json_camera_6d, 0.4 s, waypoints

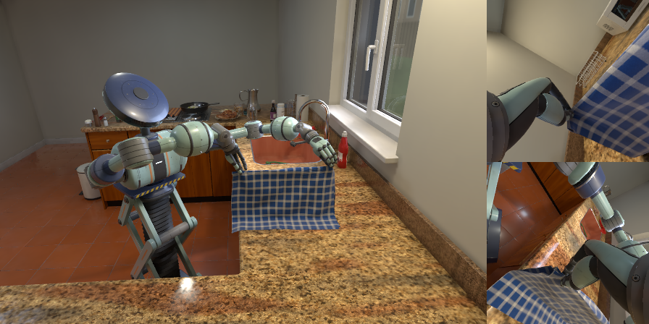R -16 37 1282, 45 86 23, -2 -25 97, 0, tips 15 36 126, 21 50 126, 8 51 128, -12 47 121. L 367 12 1281, 50 86 -7, -2 9 100, 0, tips 17 -47 122, 16 -59 126, 4 -51 125, -13 -48 122. Camera 771, -3 -92 -39
{"right": {"position": [-0.016, 0.037, 1.282], "rotation": [-0.893, 0.439, 0.100, -0.016, -0.253, 0.967], "gripper": 0.000, "thumb": [0.015, 0.036, 0.126], "index": [0.021, 0.050, 0.126], "middle": [0.008, 0.051, 0.128], "ring": [-0.012, 0.047, 0.121]}, "left": {"position": [0.367, 0.012, 1.281], "rotation": [-0.863, 0.501, -0.057, -0.016, 0.086, 0.996], "gripper": 0.000, "thumb": [0.017, -0.047, 0.122], "index": [0.016, -0.059, 0.126], "middle": [0.004, -0.051, 0.125], "ring": [-0.013, -0.048, 0.122]}}

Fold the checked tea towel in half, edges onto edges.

{"right": {"position": [-0.016, 0.073, 1.360], "rotation": [-0.889, 0.428, 0.161, 0.017, -0.321, 0.947], "gripper": 0.000, "thumb": [0.019, 0.074, 0.108], "index": [0.019, 0.029, 0.116], "middle": [0.005, 0.038, 0.120], "ring": [-0.012, 0.047, 0.121]}, "left": {"position": [0.368, 0.050, 1.365], "rotation": [-0.865, 0.498, -0.055, -0.015, 0.084, 0.996], "gripper": 0.000, "thumb": [0.019, -0.072, 0.109], "index": [0.020, -0.036, 0.117], "middle": [0.005, -0.044, 0.121], "ring": [-0.013, -0.048, 0.122]}}
